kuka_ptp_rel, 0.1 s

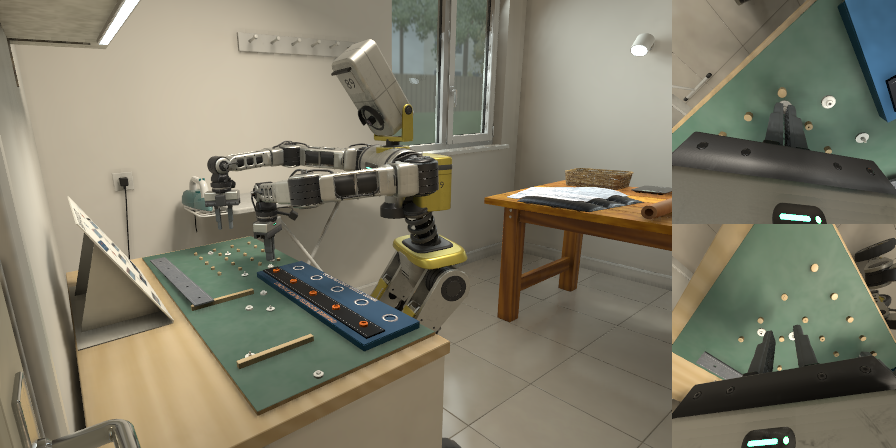R joints 96 32 -99 63 -82 87 -50, 570 -230 901, 0 0 -100, -99 16 0, 27. L joints 87 1 -98 77 89 -82 47, 433 -65 826, 0 0 -100, 48 88 0, 5. Torso joints 340. Base. Camera 503 1207 1245, -21 -94 -25, -97 23 -4

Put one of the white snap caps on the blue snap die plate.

L: GRIP(0.1)
